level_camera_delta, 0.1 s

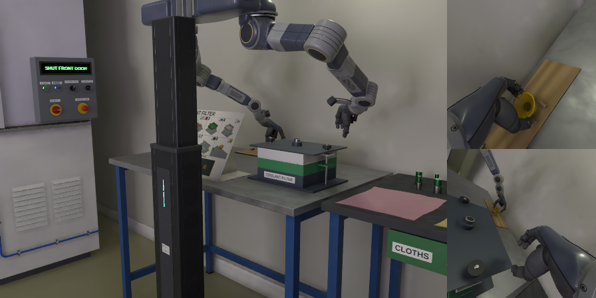R 444 199 1534, 0 91 42, -2 -42 91, 45, tips 14 16 124, 24 77 125, 6 76 125, -10 40 66, -22 39 60. L 256 341 2063, 0 100 0, -93 0 -36, 50, tips 15 -14 124, 24 -80 125, 6 -79 125, -10 -41 57, -21 -40 51. Base. Camera 1270, 0 17 99, 100 1 0

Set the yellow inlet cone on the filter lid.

R500500500500500500501t500499500i500500500m500500500r500501499l500501500 L501485500500500500485t502478496i499512499m500511498r500499499l500499499
